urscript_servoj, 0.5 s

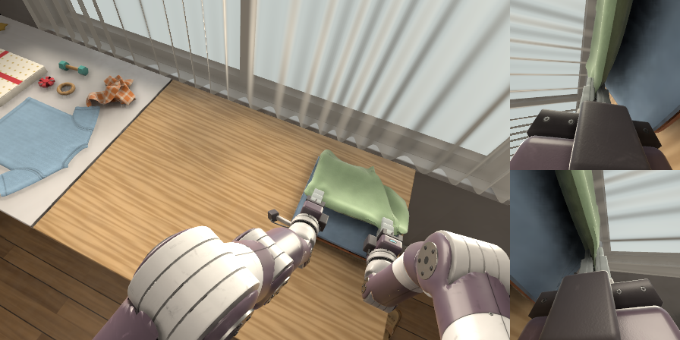R joints -8 81 13 88 9 -72 -90, 608 -149 104, 94 -2 -35, 35 -1 94, 8. L joints -21 60 76 19 -154 46 79, 614 48 103, 93 -2 -36, -36 1 -93, 7. Torso joints 830. Base. Camera 154 78 847, 52 19 -83, 41 -91 5
servoj([-0.1344, 1.4104, 0.2186, 1.5429, 0.1571, -1.2481, -1.5653]) # right
rq_move(233) # right
servoj([-0.3743, 1.0448, 1.3236, 0.3398, -2.6856, 0.8093, 1.3748]) # left
rq_move(235) # left
set_torso([0.830])
set_base([0.000, 0.000, 0.0000])

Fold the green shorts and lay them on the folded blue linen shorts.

servoj([-0.1420, 1.4342, 0.2516, 1.5530, 0.1624, -1.3170, -1.5540]) # right
rq_move(243) # right
servoj([-0.3966, 1.0601, 1.3706, 0.3280, -2.6779, 0.8609, 1.3944]) # left
rq_move(242) # left
set_torso([0.829])
set_base([0.000, 0.000, 0.0001])
